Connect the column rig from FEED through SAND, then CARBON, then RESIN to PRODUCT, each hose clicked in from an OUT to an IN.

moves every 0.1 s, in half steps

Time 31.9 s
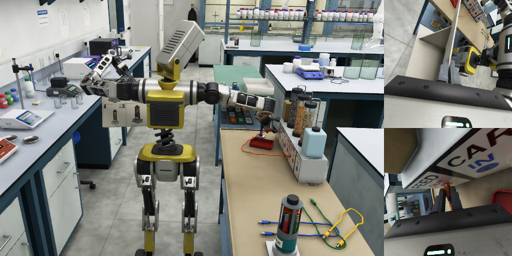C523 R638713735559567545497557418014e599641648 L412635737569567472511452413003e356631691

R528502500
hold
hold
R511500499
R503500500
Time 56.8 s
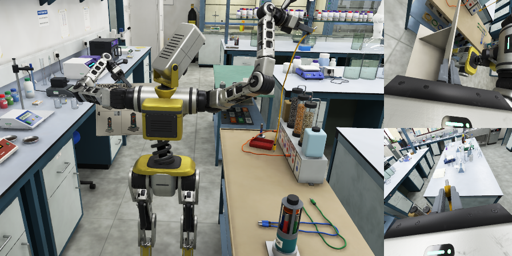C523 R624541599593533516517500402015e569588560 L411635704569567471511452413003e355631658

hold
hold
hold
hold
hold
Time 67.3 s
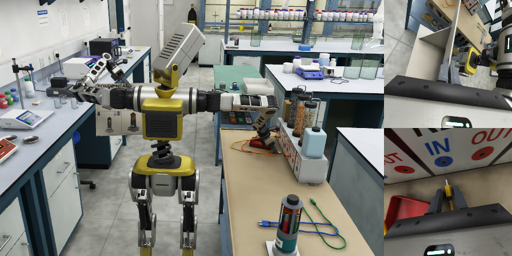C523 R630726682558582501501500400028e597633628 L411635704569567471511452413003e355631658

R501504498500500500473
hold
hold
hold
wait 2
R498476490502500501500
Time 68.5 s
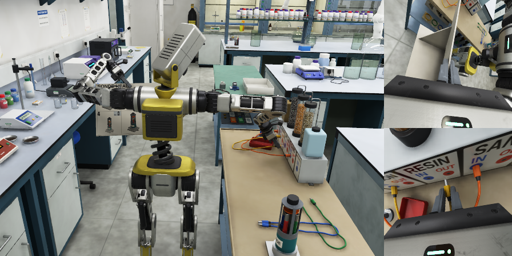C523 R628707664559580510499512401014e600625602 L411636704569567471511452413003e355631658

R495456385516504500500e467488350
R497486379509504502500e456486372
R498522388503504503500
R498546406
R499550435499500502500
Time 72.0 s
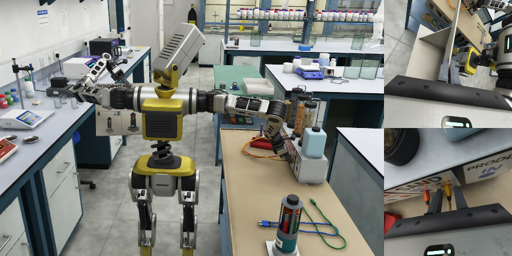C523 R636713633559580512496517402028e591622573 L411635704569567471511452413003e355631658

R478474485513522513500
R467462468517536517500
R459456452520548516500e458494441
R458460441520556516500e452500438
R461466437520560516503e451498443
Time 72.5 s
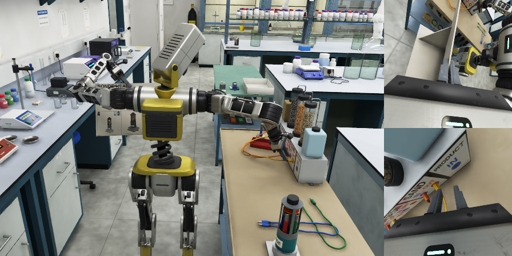C523 R627704623551586505459529414028e582620561 L411635704569567471511452413003e355631658

R466472437518562512500
R469476436517564511500e465474470
R473480437516564513500e474448481
R476484440516562513500e479436494
R477488446516562513500e483432502
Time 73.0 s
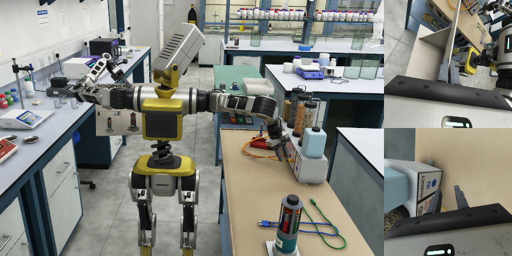C523 R618697607540591493416533457031e573611553 L411635704569567471511452413003e355631658

R479490447516564513500e485432509
R479490450516564513500e487434516
R480492451514562514500e490434522
R482496455513562516500e495438529
R484496459512562517500e498444532
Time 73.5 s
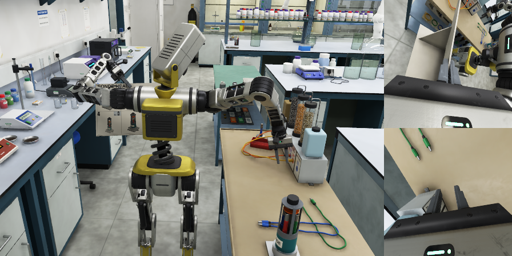C523 R613695593522597487404524516031e570593557 L411635704569567471511452413003e355631658

R483496461512562520500e501452534
R482498462511560522500e502464530
R484498466510560523500e501488511
R485498467507560526500e500510490
R484498469506560528500e503518487
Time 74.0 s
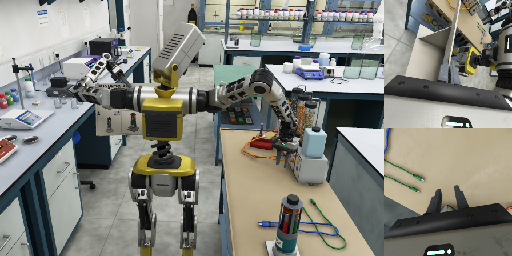C523 R609694584495599491426502567031e570587562 L411635704569567471511452413003e355631658

R483498471502558530500e512510504
R481498472499558533500e520512511
R483496473496556533500
R484496475492554535500
R484494472490552535500
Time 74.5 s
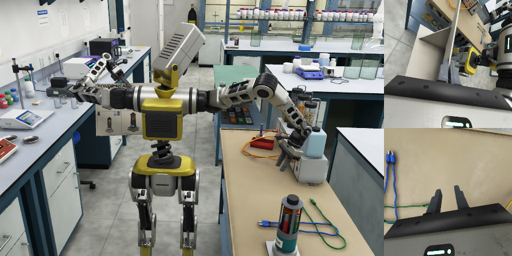C523 R604693575460592502478489597031e574591563 L411635704569567471511452413003e355631658

R484492472485550534500e522530505
R484490475483544530500
R486492479485532522500
R490494484489520514500
R495496491492510507500
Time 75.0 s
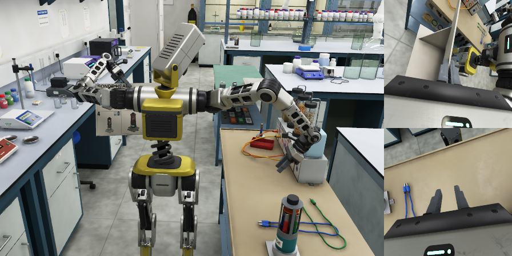C523 R600691570444582506509499600031e579596564 L411635704569567471511452413003e355631658

hold
hold
hold
B496500500
B487500500
B473500501
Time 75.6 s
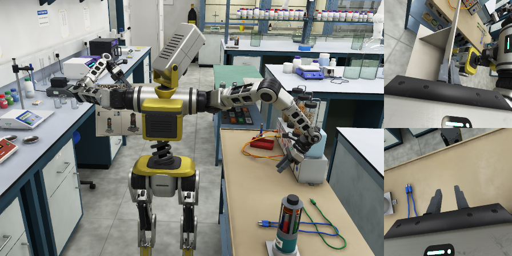C523 R600691569443582506511501599031e579596563 L411636704569567471511452413003e355631656

B459500502
B449500502
B442500502
B438500502
B438500502
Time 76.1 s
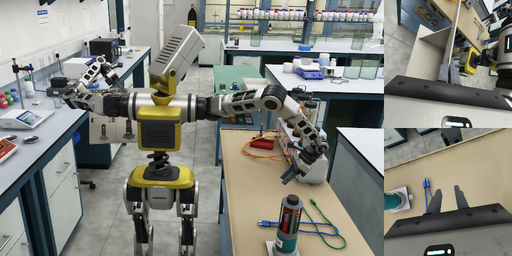C523 R599691541443582505510501600031e578596536 L409635675569567472511452413003e353631628

B443500501
B450500501
B460500501
B473500501
B487500501
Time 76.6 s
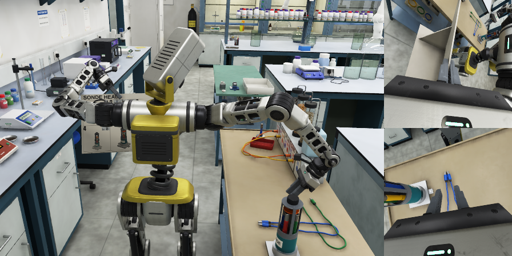C523 R598691516443582505510500600031e577596512 L408635649569567472512452413003e352631603

hold
hold
hold
hold
hold
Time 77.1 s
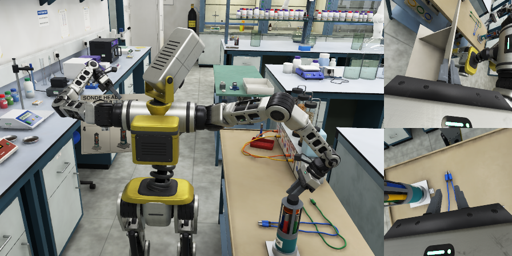C523 R598691517443582505509500600031e577596511 L408635649569567472512452413003e352631602

hold
R493522496500502500489
R485548493
R479570491500504500500
R476582488500504500500
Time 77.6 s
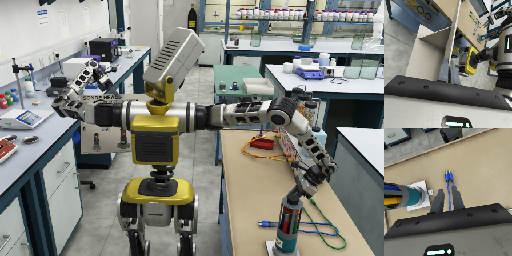C523 R596697516443582506511500599020e578601510 L408635649569567472512452413003e352631602

R476584488500504500500e505560481
R479578491500504500500e499560479
R482566493e497558479
R485556496e493550481
R490544497
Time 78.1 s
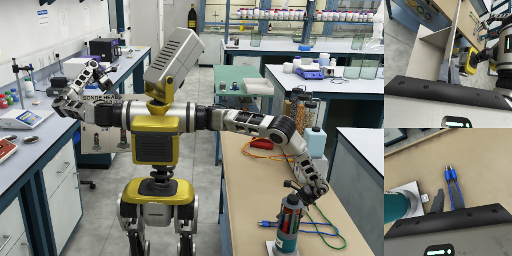C523 R590718513443582508514500599020e578617505 L408635649569567472512452413003e352631602

R494536498
R496528499500500500500
R494520501e497520495
R497510500e492514491
R500504500500500500520e495504496
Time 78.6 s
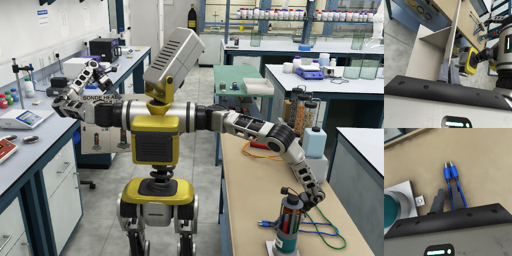C523 R589726513443582508514500599020e578623504 L408635649569567472512452413003e352631602

R502500501
R500500503500500500524
R502500504
R502500504
hold
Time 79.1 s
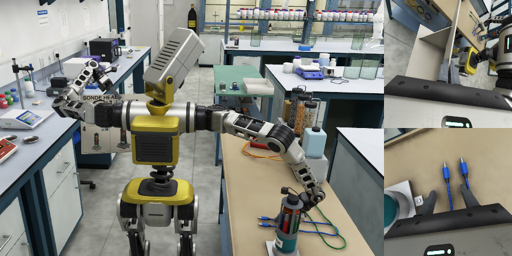C523 R589726513443582508514500599058e578623504 L408635649569567472512452413003e352631602

hold
hold
R483486504500502500469
R465476508502504501500
R456484506502506501500
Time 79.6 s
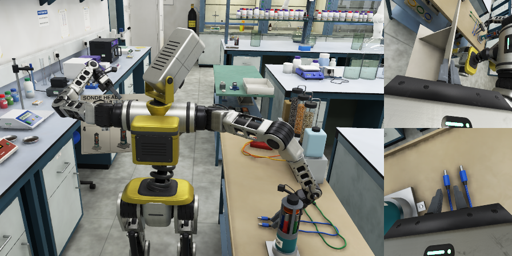C523 R584723515443582510516500599027e576619503 L408635649569567472512452413003e352631602

R458500507
R472514505
R485520503
R493514502
R497504500500500500473
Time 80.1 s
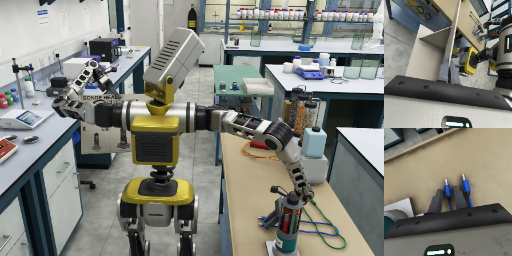C523 R579726516443581510517500598022e575619501 L408635649569567472512452413003e352631602

hold
R500500500
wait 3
R493476502502496501500
R485446503504492501500
R479414506508486499500
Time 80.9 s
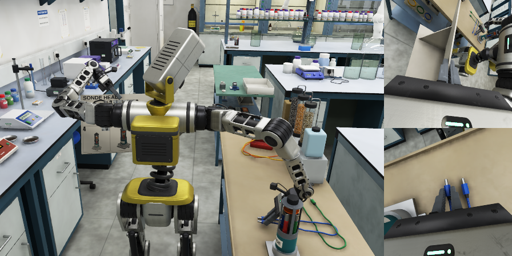C523 R577721516442581510514498599014e573614500 L408635649569567472512452413003e352631602

R477392515510480500500e477400509
R480382525510476503500e489388535
R483380533511472506500e491388552
R490380541514466509500e487402554
R497380547514460511500e481424544
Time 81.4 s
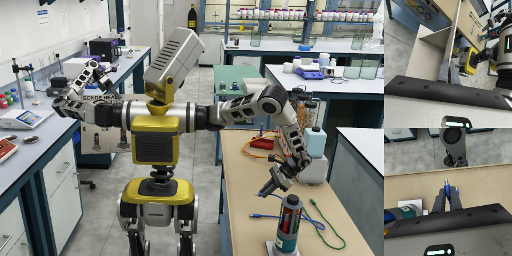C523 R573690523439579503490489599014e568586509 L408635649569567472512452413003e352631602

R508382553514456514500e487442544
R517386558516454518500e499456546
R527392561522450523500e512482533
R537400562525446523500
R545412555526444516500
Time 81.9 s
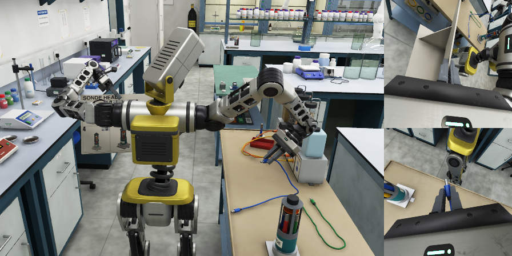C523 R577663537430571487456471585014e568577518 L408635649569567472512452413003e352631602

R549422548529442506500
R549434541529442496500
R550442534529442490500
R550450528527442486500
R548454524525440482500
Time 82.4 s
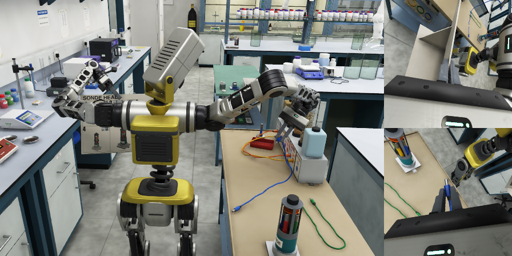C523 R591643549446578469417457535014e570578520 L408635649569567472512452413003e352631602

R546454520524440481500
R544454519521442481500
R543454517519442477500e488496490
R543454514516442474500e483494486
R539450512514442473500
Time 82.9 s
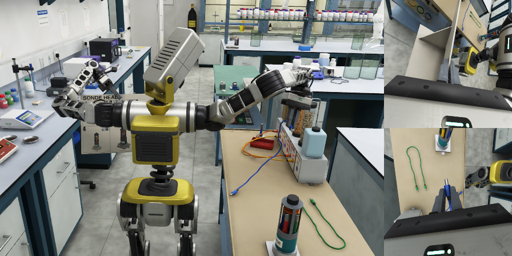C523 R603630554483592464406474478014e568577517 L408635649569567472512452413003e352631602

R539448512513442472500
R539446512510442469500e491520470
R538444513507444467500e497530469
R537438512504446464500e499530470
R535432511503446461500e496528471
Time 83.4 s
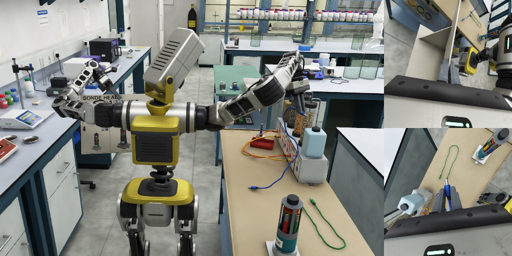C523 R613615557528593474428503431014e565582509 L408635649569567472512452413003e352631602

R534426510500448459500e496526473
R534422510494452456500e505534478
R531414510491454454500e521544487
R531404510490456453500e520538491
R530392507485460452500e515524497
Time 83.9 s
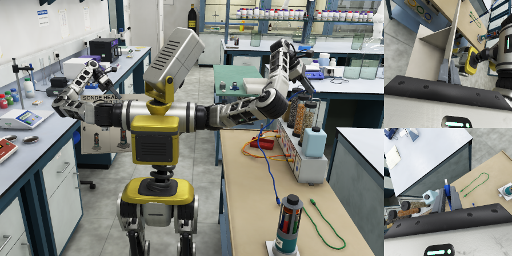C523 R621595560566574491466519408014e568592504 L408635649569567472512452413003e352631602

R530384507480462452500e521516509
R528386507476464467500e513492519
R529396506476470482500e504470524
R529422503479478491500e507472526
R526452503484486494500e515486526
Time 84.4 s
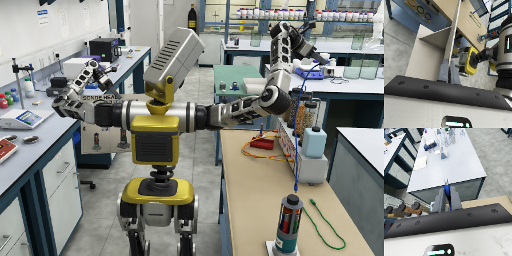C523 R629565561586551505504504400014e571589509 L408635649569567472512452413003e352631602

R517478501491492498500e512496517
R507494501
hold
hold
hold
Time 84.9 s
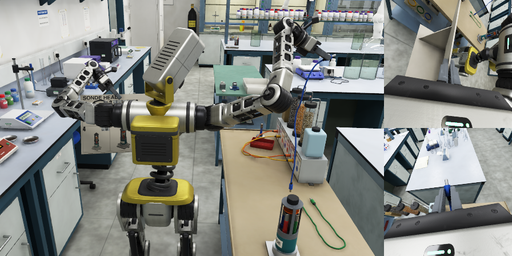C523 R631562561586550506507500400014e572588511 L408635649569567472512452413003e352631602

hold
hold
R500500500
hold
hold
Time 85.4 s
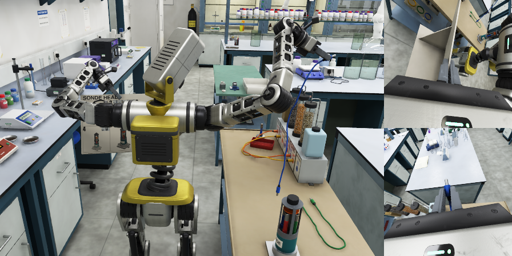C523 R631562561586550506507500400014e572588511 L408635649569567472512452413003e352631602

hold
hold
hold
hold
hold
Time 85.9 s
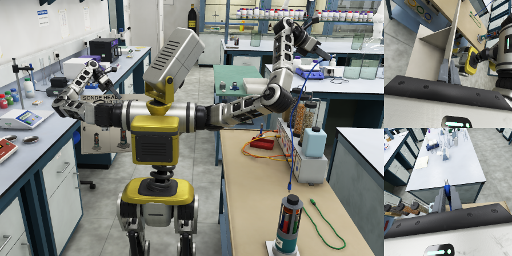C523 R631562561586550506507500400014e572588511 L408635649569567472512452413003e352631602

hold
hold
hold
B501500500
B508500500
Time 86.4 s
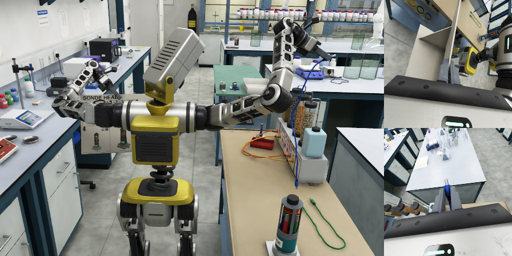C523 R631562561586550506507500400014e572588512 L408635649569567472512452413003e352631602

B521500499
B537500499
B549500499
B556500499
B557500499
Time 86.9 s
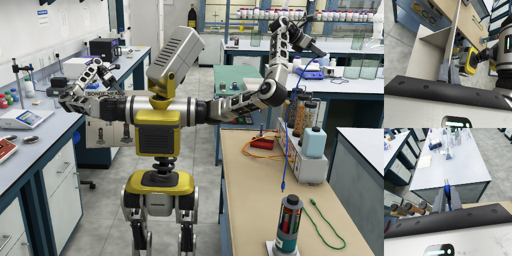C523 R632562578586550506507500400014e573588531 L409635666569567472512452413003e353631622

B552500499
B543500499
B529500499
B514500499
hold
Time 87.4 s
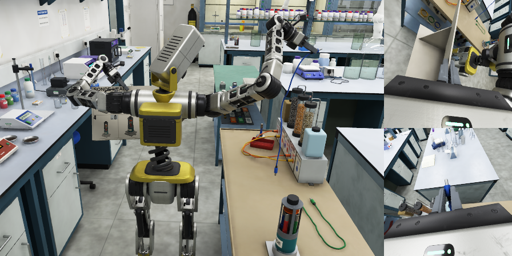C523 R633562601586550505506500400014e573588551 L410636690569567472511452413003e354631643

hold
hold
hold
hold
hold
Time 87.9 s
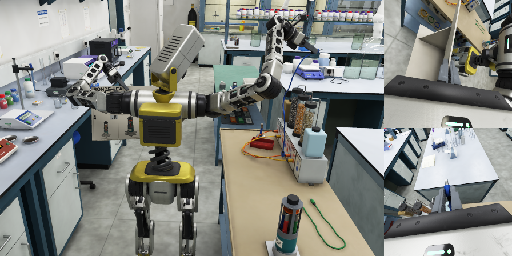C523 R633562600586550505506500400014e573588550 L410635689569567472511452413003e354631642

hold
hold
hold
hold
hold
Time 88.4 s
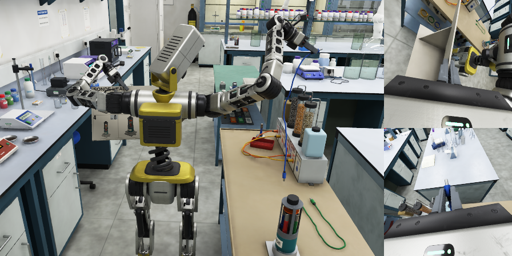C523 R633562600586550505506500400014e573588551 L410635689569567472511452413003e354631643

hold
hold
R500524500
R499554502502500501500
R498584506500500503500
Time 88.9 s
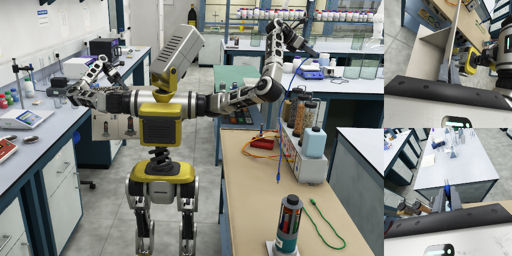C523 R633565600586550506506500400014e575593549 L410635689569567472511452413003e354631643

R497604510501500506500
R496616515501502506500
R493620518499502504500
R491622521498500506500
R489620522498500506500
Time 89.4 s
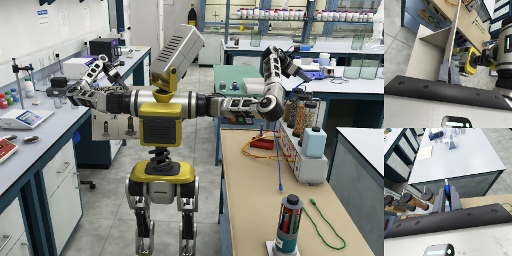C523 R631598604585553505506500400014e577610543 L410635689569567472511452413003e354631643

R488620524498502506500
R487620528498502506500
R485618531498500506500e501520498
R486618533499500507500e508516506
R485618537499502507500e519510518
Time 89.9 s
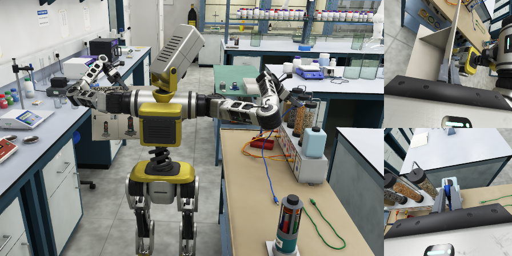C523 R628630612582557503505499400014e576616541 L410635689569567472511452413003e354631643

R483616540498502509500e527502527
R482614545498502509500e537504540
R482612547499502507500e542504553
R483608556501502508500e549508566
R485606563502502510500e551514580
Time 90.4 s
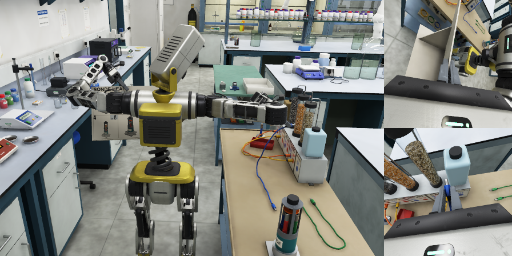C523 R624661625578562501502498400014e586618553 L410635689569567472511452413003e354631643

R486600571504502511500e549516592
R488598575504502511500e544522598
R491588583507504511500
R495582591510504510500
R497576598511502512500
